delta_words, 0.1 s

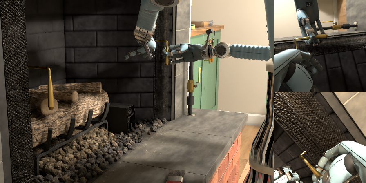R 123 201 1736, -89 21 -40, -41 -1 91, 0, tips 16 79 125, 23 91 126, 6 97 127, -11 100 122, -28 95 106. L -5 200 1672, -69 57 45, -54 0 -84, 108, tips 16 -23 126, 25 -155 127, 6 -155 127, -11 -156 122, -28 -156 103. Camera 548, 0 21 98, 100 0 0

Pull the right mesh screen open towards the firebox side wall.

R up 1 near 1 tipaway 0t502511496i499496498m499495498r500496500l500501500 L near 1 tipaway 0
